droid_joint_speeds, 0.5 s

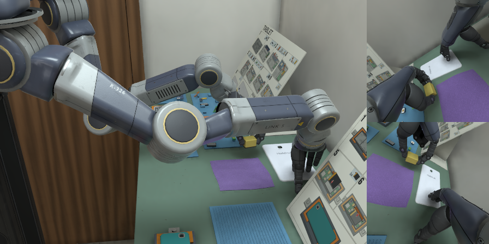R joints 7 65 -48 28 68 -69 -63, 646 -85 26, -4 -13 -99, 33 94 -14, 96, tips 15 -12 123, 21 106 124, 5 105 126, -13 107 122, -28 104 102. L joints -50 34 37 84 -34 -77 20, 554 54 63, 0 1 -100, -98 -20 0, 28, tips 15 -27 124, 23 -70 125, 5 -70 125, -10 -42 56, -22 -42 51. Torso joints 582. Base. Camera 324 -816 559, 5 90 -44, 100 -7 -3

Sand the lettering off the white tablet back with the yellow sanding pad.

[0.01, 0.00, 0.00, 0.01, 0.00, 0.00, 0.01, 0.00, 0.000, 0.000, 0.000, 0.000, 0.000, 0.000, -0.001, 0.002, -0.002, 0.000, 0.000, 0.000, 0.000, 0.000, 0.000, 0.60, 0.52, -0.09, -0.91, 0.18, 0.46, -0.51, 0.87, 0.000, 0.000, 0.000, 0.000, 0.000, 0.000, 0.000, 0.000, 0.000, 0.000, 0.000, 0.000, 0.000, 0.000, 0.000, 0.000, 0.000, 0.000, 0.000]
